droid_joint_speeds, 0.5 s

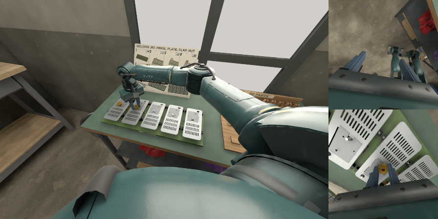R joints 81 14 -88 61 -97 86 -149, 570 -78 54, 0 0 -100, -28 96 0, 25. L joints 138 83 -120 130 -75 99 44, 309 331 209, 0 0 -100, -5 -100 0, 94. Torso joints 373. Base. Head -25 46. Camera 102 -34 482, 63 -30 -72, -43 -90 0

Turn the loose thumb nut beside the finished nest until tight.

[-0.06, -0.01, 0.11, -0.01, -0.10, 0.06, 1.86, 0.87, 0.00, 0.00, 0.00, 0.00, 0.00, 0.00, 0.00, 0.14, 0.002, 0.000, 0.000, 0.000, 0.00, 0.00]
